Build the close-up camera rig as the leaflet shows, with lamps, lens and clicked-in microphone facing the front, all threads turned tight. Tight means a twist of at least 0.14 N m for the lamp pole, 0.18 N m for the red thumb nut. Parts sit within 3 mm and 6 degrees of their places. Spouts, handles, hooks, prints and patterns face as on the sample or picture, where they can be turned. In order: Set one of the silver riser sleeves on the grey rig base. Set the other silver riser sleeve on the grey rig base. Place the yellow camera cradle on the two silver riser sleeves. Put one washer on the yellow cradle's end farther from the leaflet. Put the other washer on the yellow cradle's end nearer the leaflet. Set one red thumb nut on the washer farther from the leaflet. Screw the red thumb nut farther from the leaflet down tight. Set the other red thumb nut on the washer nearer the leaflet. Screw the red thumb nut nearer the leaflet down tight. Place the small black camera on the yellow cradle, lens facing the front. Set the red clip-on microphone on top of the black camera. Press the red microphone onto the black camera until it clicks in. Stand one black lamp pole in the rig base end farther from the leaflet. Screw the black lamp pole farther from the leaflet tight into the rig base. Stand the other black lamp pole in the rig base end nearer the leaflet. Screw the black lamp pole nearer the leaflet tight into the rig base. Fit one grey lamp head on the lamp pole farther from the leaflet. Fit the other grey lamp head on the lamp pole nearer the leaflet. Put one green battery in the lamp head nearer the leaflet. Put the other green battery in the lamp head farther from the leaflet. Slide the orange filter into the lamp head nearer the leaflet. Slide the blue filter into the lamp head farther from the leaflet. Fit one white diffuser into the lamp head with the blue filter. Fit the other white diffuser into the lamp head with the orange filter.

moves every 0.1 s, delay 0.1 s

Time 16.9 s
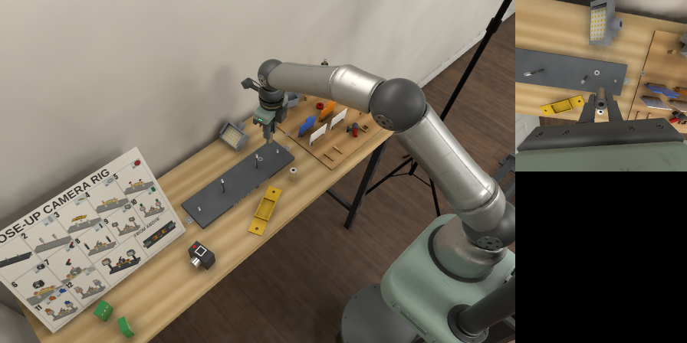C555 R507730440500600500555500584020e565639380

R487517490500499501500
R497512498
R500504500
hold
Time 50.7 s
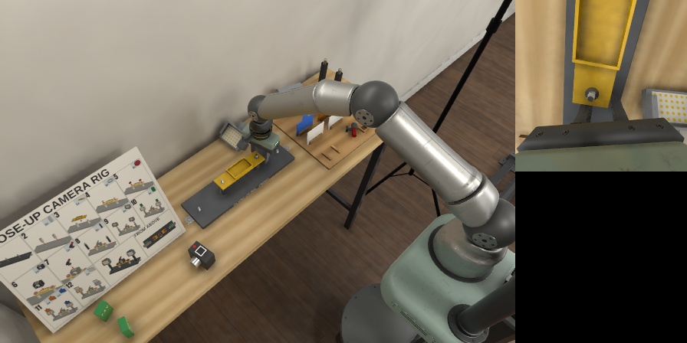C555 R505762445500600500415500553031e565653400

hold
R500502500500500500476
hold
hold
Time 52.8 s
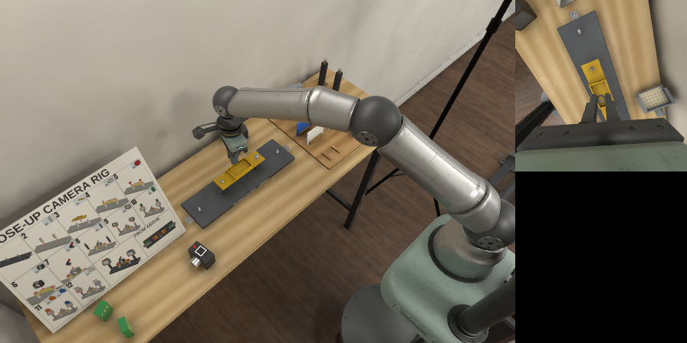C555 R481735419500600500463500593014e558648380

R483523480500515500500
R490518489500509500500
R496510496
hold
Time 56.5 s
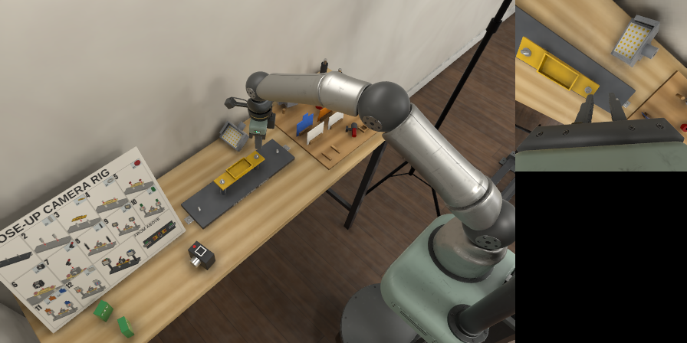C555 R507740448500600500517500598028e566643391

R534508537500512499500
R533508537500513500500
R533508538500513500500
R534508538500512500504
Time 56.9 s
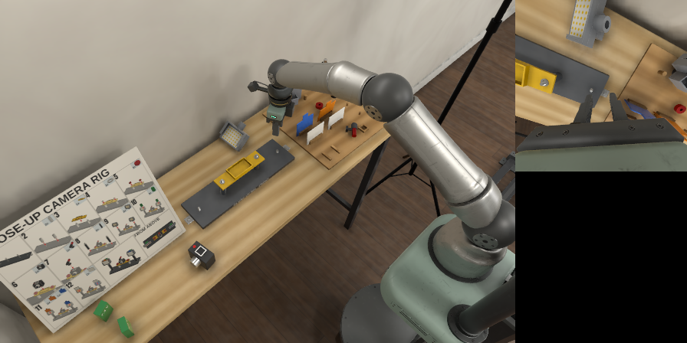C555 R522744465500600500536500593031e570645399

R533508537500512500500
R533508537500512500500
R533508537501512500500
R533507538501512500503
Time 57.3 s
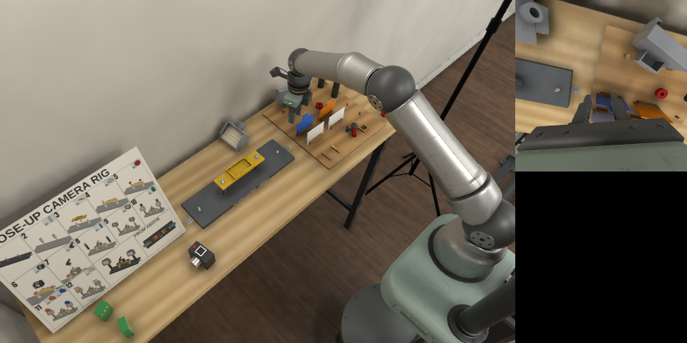C555 R537747481500600500553500585035e575649409

R534508537500512500500
R533508537500512500500
R533508536500512500500
R530508534500511500505e510520521
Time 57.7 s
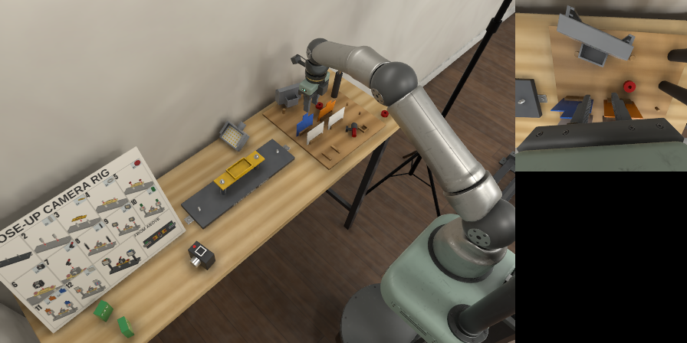C555 R552751498500600500568500573038e581656420

R523509526500508500500
R513510516501505500500
R506506507501503500500
hold
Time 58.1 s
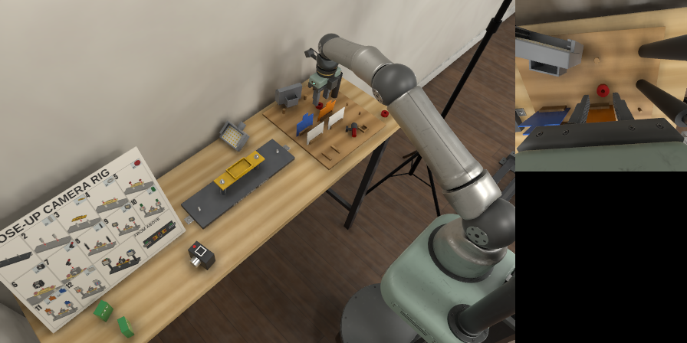C555 R559754506500600500574500567043e583662425

hold
R500510502500501500500
R500519504500502500500
R500520503
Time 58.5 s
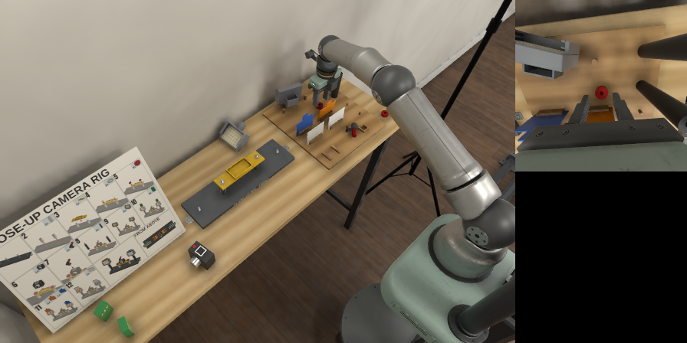C555 R559759506500600500575500566043e583665426

R500514501
R500508500500500500500
R500504500
hold
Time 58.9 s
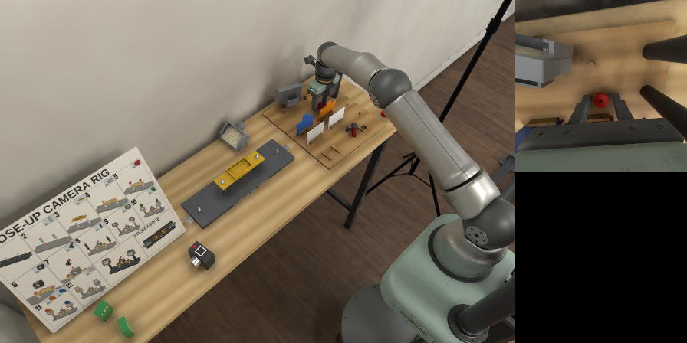C555 R559763507500600500576500565043e582668427

hold
R500500499500500500472
hold
R499500500
hold
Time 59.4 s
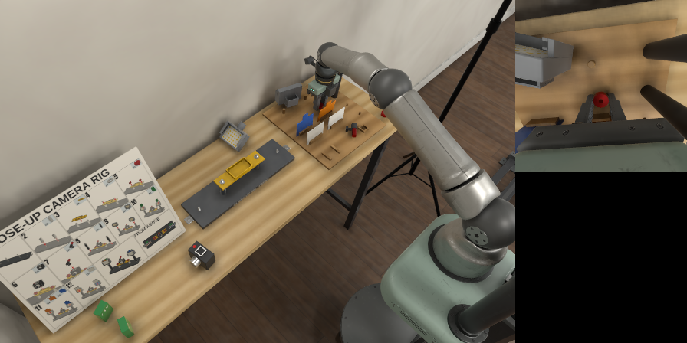C555 R559763506500600500576500565025e582668427

hold
hold
R499485498500499500500
R496469494500495500500
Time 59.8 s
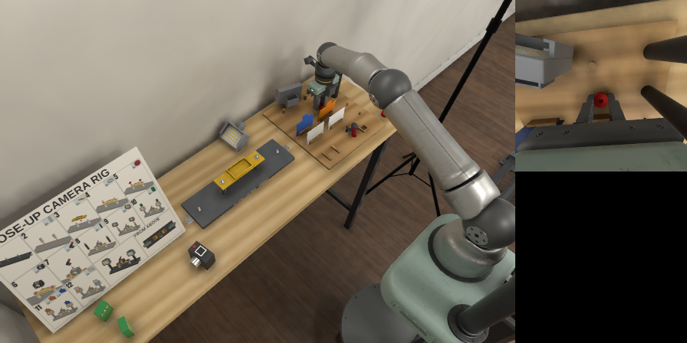C555 R559760506500600500575500566025e582666426

R486465483500487500500
R477470472500478500500
R471475466500473499500
R470479464500471500500
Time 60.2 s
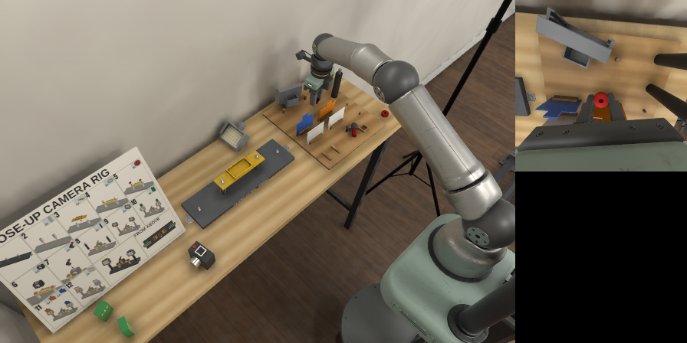C555 R550747495500600500552500585025e580653418

R470482463499471500500
R470483462499470500500e493481476
R468485461500470500500
R468488461500470500500
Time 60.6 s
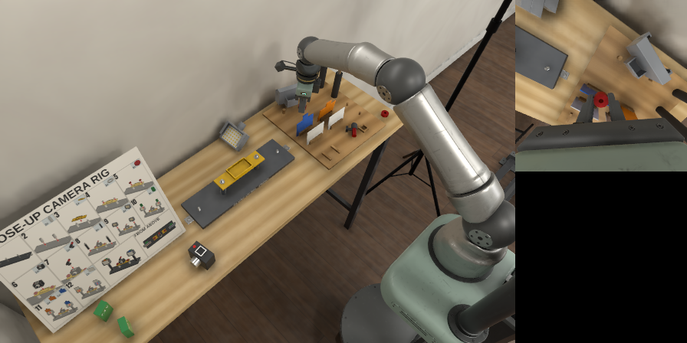C555 R536739479500600500509500600025e578644407

R468490461500470500500
R467493460500470500500
R467496460500471500500
R468498460499471500500
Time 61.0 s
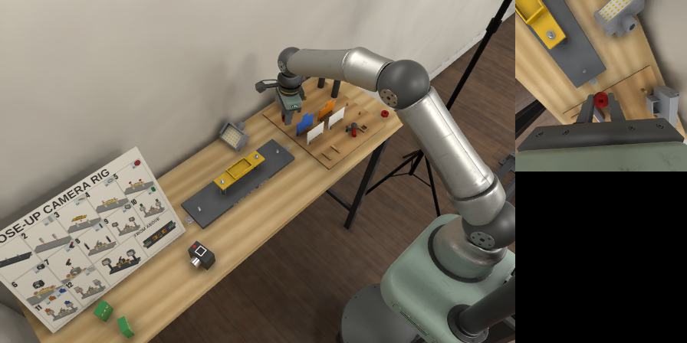C555 R521736461500600500463500593025e576639399

R468501460499470500500
R467502461500470500500
R467504461500472500500
R470507464500474500500
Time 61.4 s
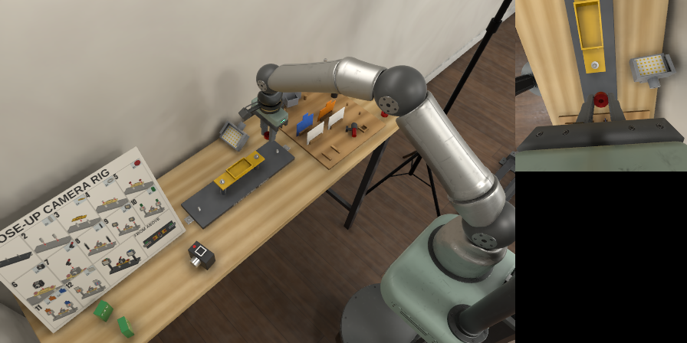C555 R507737443500600500426500567025e572639394

R481514476500483500500
R492518489500492501500e491507497
R498512497
hold
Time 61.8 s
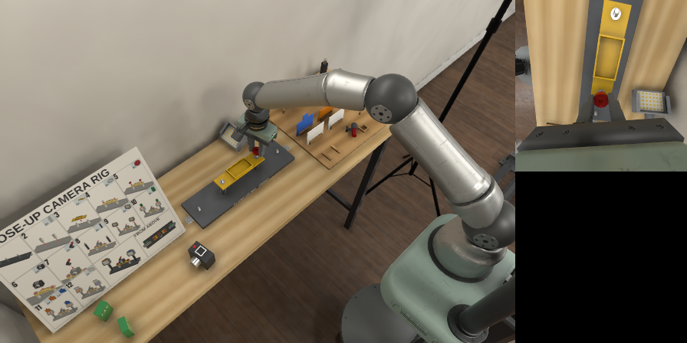C555 R502743436500600500415500553025e568642392

R500500500500500500500
hold
hold
R500502501500500499500
R500504501
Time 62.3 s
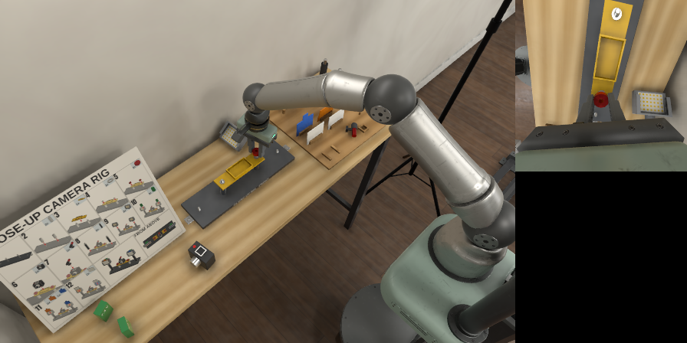C555 R502743437500600500415500553025e568642392

R500505501
R501504500
R500504500
R500504500
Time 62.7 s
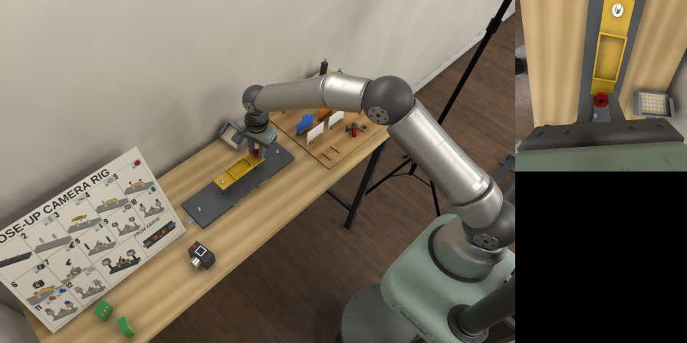C555 R502745437501600500415500553025e567643393

R500504500
R500504500
R500500500
hold
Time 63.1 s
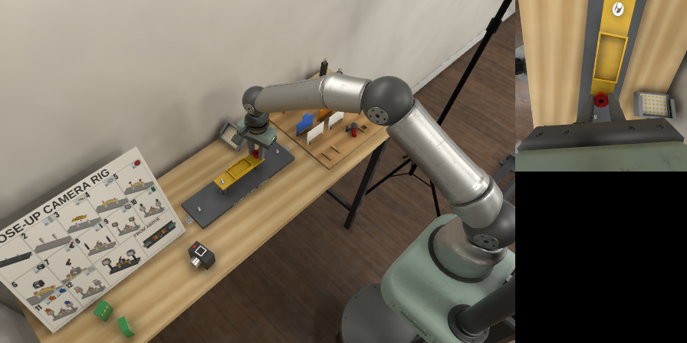C555 R502746437501600500415501553025e567643393

hold
hold
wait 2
R500500500500523500500
R500500500500547500500
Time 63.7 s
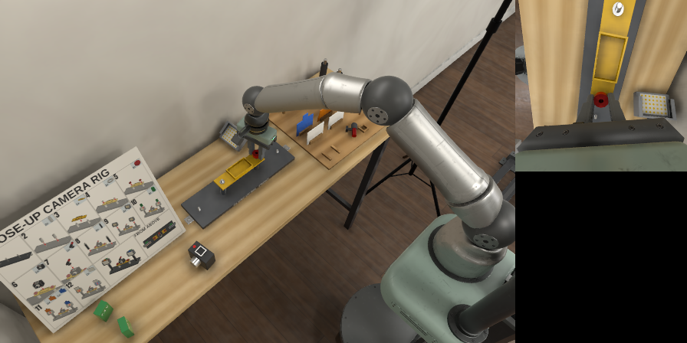C555 R502746437500600500424500565025e567643392

R500500500500554500500
R500500500500554500500
R500500500500554499500
R500500500500554500500e490504486
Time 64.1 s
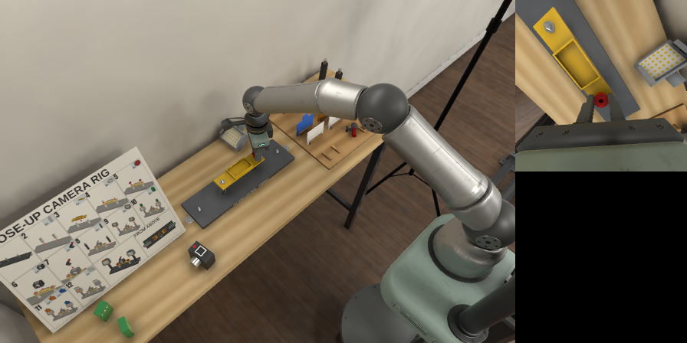C555 R502746437501600499497501600025e563644386

R500500500500554500500
R500500500500554500500
R500500500500554500500
R500500500500555500500
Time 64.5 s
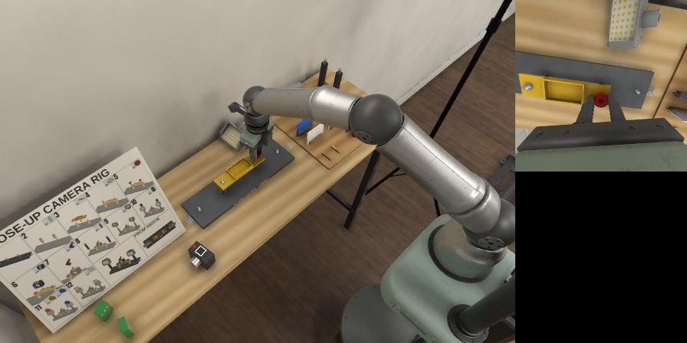C555 R502746436500600499572501570025e559646381

R500500500500555500500e490507485
R500500500500554500500
R500500501500554500500
R500500501500554500500
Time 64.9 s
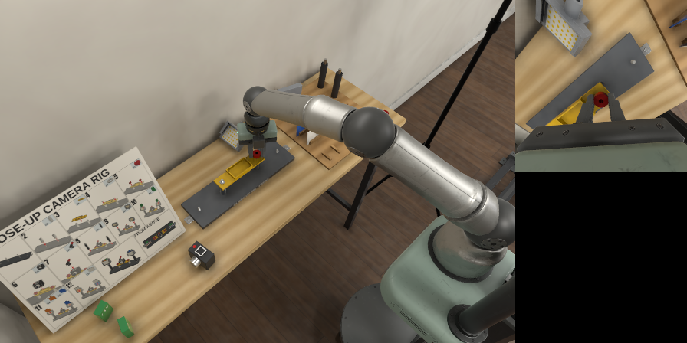C555 R502746436499600499600501493025e556649375

R500500501500554500500
R500500501500554500500
R500500501500554499500e490512487
R500500501500555499500
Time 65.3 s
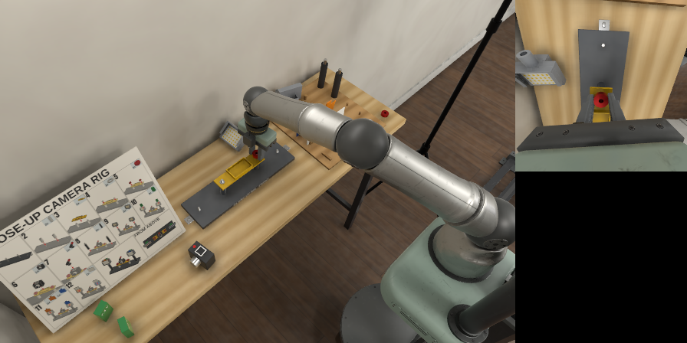C555 R501746436499600500562500422025e552653369

R500500501500555500500
R500500501500554500500
R500500501500554499500
R500500501500551500500e493513491
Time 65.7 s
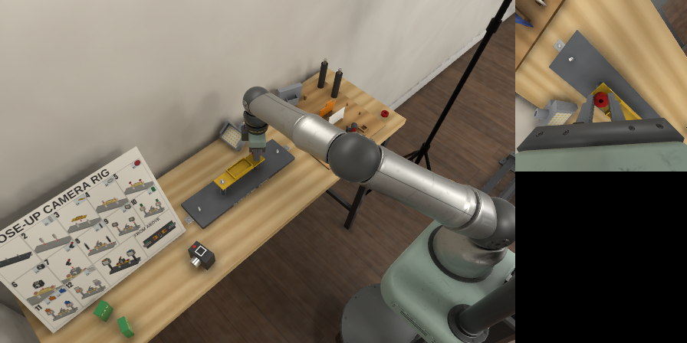C555 R501746437500600500483500401025e549657366

R500500501501531500500
R500500501501510499500
hold
R500500501500500500500
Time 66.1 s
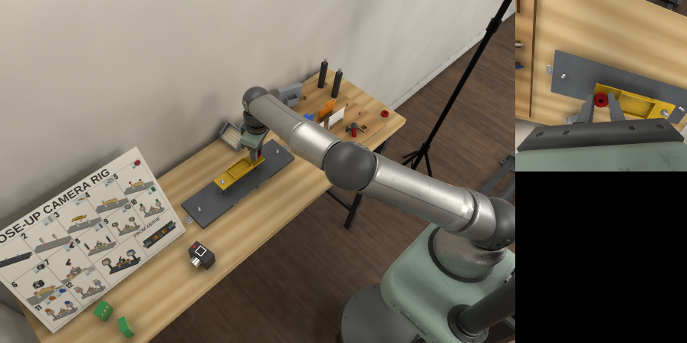C555 R501746437500600500457500410025e548660364

hold
R500500501501500500510
hold
hold
hold
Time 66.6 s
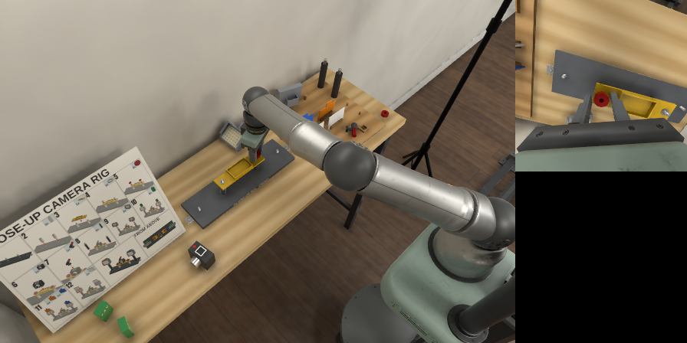C555 R501746437500600501456501410035e548660364

R500501499500496500500
R500501499499477500500
R500500500499457500500
R500499501500448500500
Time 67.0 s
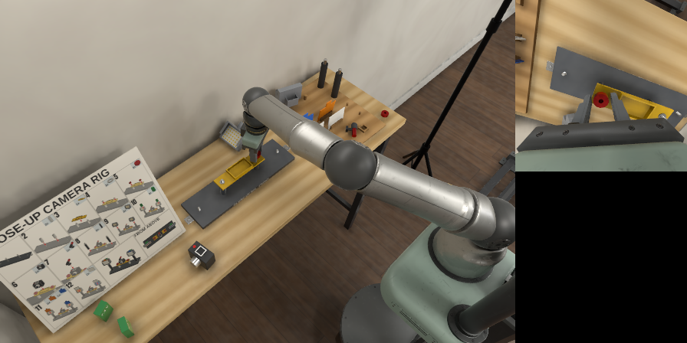C555 R501746437500600500479500402035e549657366

R500499499500446500500
R500500499500446500500e506491508
R500500500500447500500
R500500500500447500500
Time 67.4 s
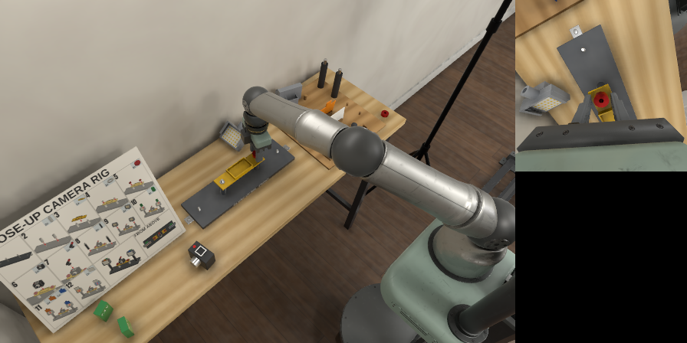C555 R501746437500600500558500418035e552653370

R500500500500446500500
R501500500500447500500
R500500500500447500500e507493510
R500500500500446500500
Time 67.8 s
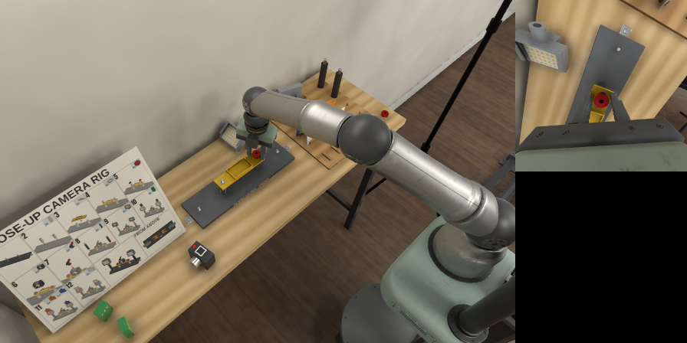C555 R502746437500600500599500486035e556649375

R500500500500446500500
R501500500499447500500
R500500500499447500500
R500499500500447500500e507496510
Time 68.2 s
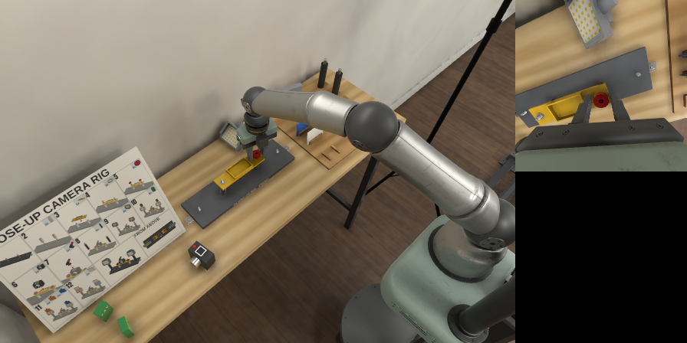C555 R502746437500600499577501563035e560646381

R501500500500447500500
R501501500500446500500
R500500501500447500500
R500499500500447500500
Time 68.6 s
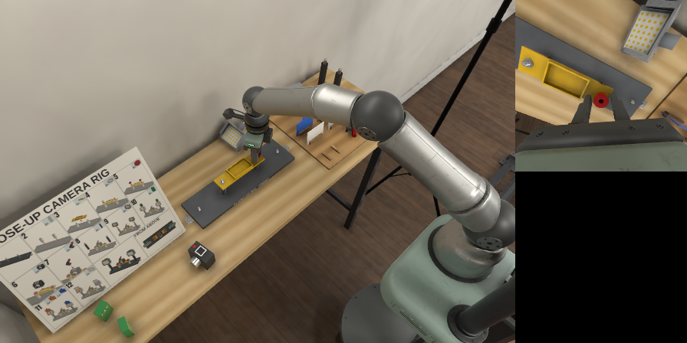C555 R502746437501600499506501600035e563644386

R499500500500447500500
R500501500500447500500e506498510
R500500500500446500500
R500500500500446500500
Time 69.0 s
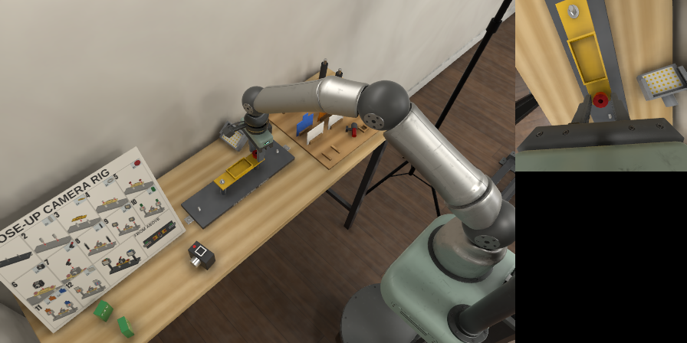C555 R502746437501600500431501572035e566643392

R500500501500447500500
R500500500500447500500
R500500500499447500500
R500500500499447500500e507501511
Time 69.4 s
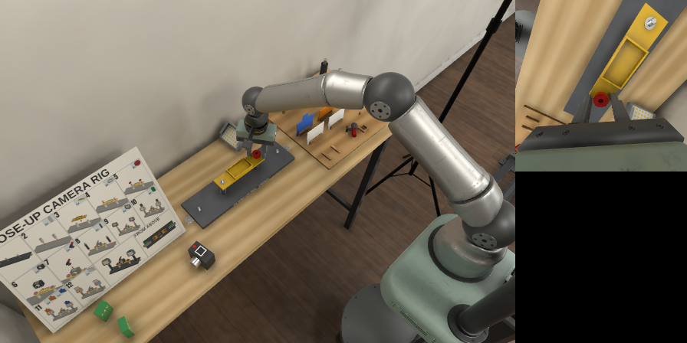C555 R502746437501600501400501498035e570644398

R500500500500451500478
R499500499500469500500
R500500500
hold
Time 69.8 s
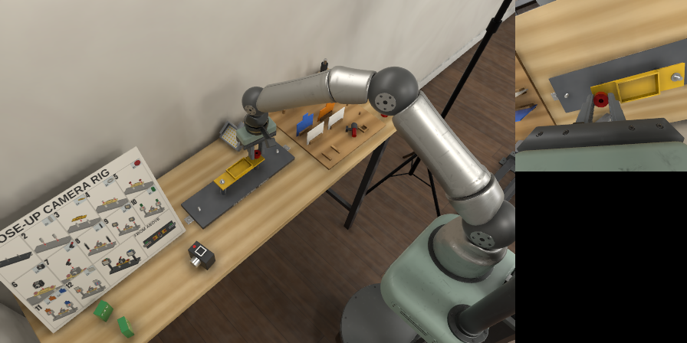C555 R501746437501600500417501444025e572644401

hold
R500500500500500500500
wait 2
R500500500500523500500
R500500500500546500500
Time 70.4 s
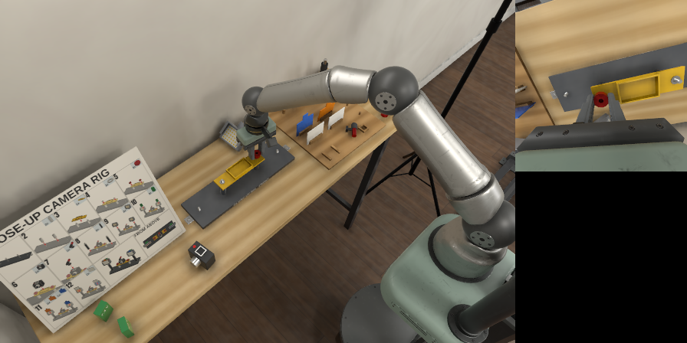C555 R501746437500600500415501448025e572644400

R500500500500553500500
R500500500500553500500
R500500500500553500500
R500500500500553500500
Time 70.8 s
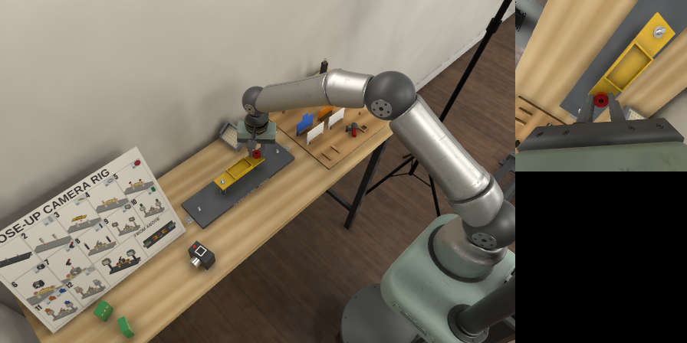C555 R502746437501600500403501526025e568643395

R500500500500554500500e490501484
R500500500500554500500
R500500500500553500500
R500500500500553500500
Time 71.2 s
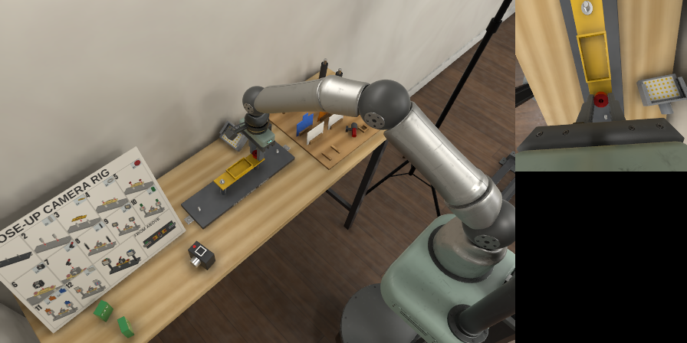C555 R502746437500600499453501588025e564644388

R500500500500554499500
R499500500500554499500
R499500500500553500500
R499500500500553500500e490505485
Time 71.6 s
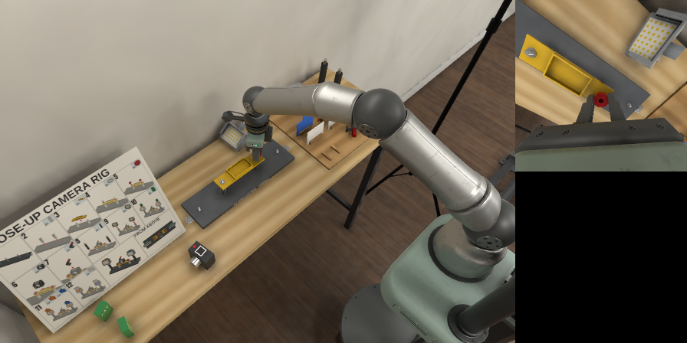C555 R502746436500600499533501594025e561645383

R499500500500553500500
R499500501500554500500
R499500501500554500500
R499500501501553500500
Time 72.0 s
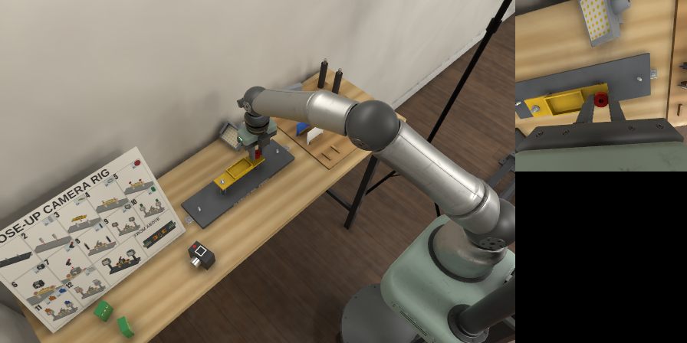C555 R502746436500600499592501540025e557648377

R499500501500553499500
R500500501500554500500
R500500501501553500500e491509485
R500500501501553499500
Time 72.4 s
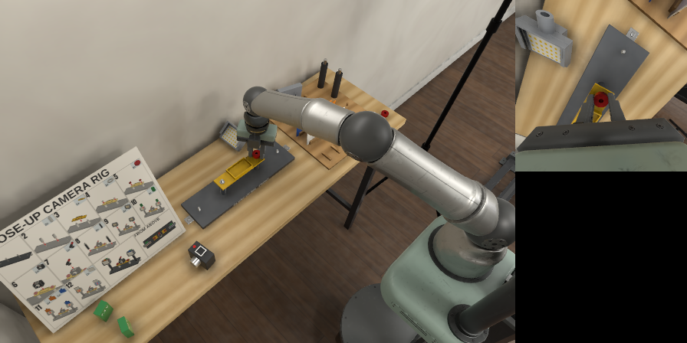C555 R501746436499600499592500460025e553651372

R500500501500554499500
R500500501500554500500
R500500501501553500500
R500500501500553499500e492513489
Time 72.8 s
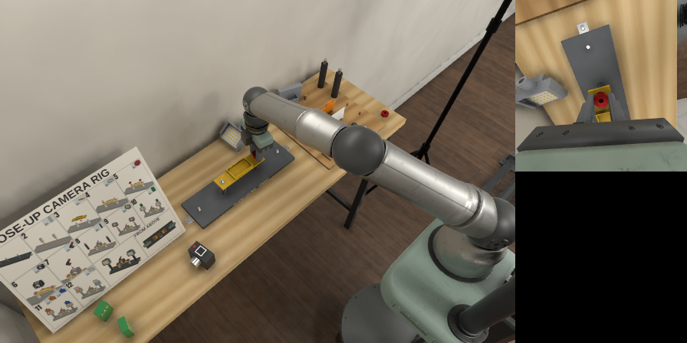C555 R501746436499600500533500406025e550655367

R500500501500554500500
R500500501501550500500
R500500501501531499500
hold
